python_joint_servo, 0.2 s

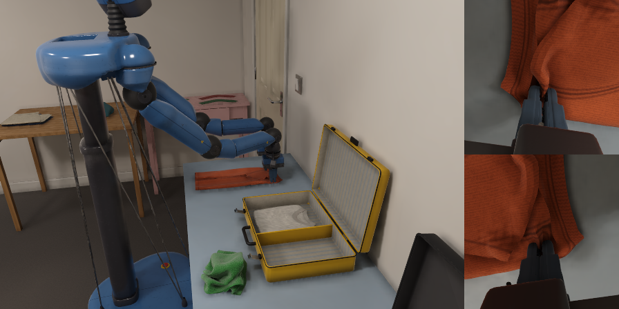R joints -17 38 54 3 -90 -64, 633 -31 20, 3 7 -100, 99 -15 1, 4. L joints -10 40 52 4 -91 -89, 648 97 20, 0 -7 -100, -99 16 -1, 7. Torso joints 646. Base. Camera 99 -1505 831, 21 89 -40, 97 -24 -4
right.servo_j([-0.301, 0.669, 0.939, 0.057, -1.563, -1.116])
right.gripper.move(0.004)
left.servo_j([-0.180, 0.691, 0.901, 0.069, -1.583, -1.546])
left.gripper.move(0.007)
torso.move(0.646)
base.move(0.000, 0.000, 0.000)

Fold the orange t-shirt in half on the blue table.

right.servo_j([-0.314, 0.610, 1.094, 0.035, -1.624, -1.102])
left.servo_j([-0.183, 0.623, 1.072, 0.063, -1.645, -1.539])
left.gripper.move(0.005)
